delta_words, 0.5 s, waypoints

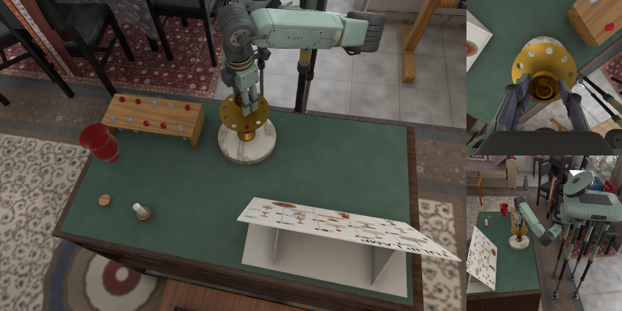R -34 704 553, 0 100 1, -56 0 83, 51. Base. Camera 920, -8 88 48, 100 9 0

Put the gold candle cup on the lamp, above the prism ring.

R tipaway 0 open 15 B500500500
